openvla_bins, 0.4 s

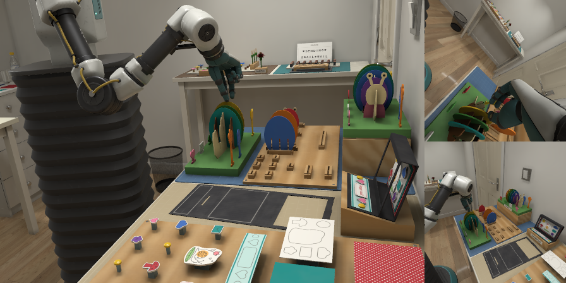R 42 -129 1111, 28 93 25, 29 -33 90, 13, tips 14 33 125, 24 61 126, 6 61 126, -10 40 66, -22 39 60. Base. Camera 383, -9 -95 -31

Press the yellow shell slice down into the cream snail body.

129 135 131 128 128 128 34 128 128 127 128 128 128 128 128 128 128 128 128 128 128 128 128 128 128
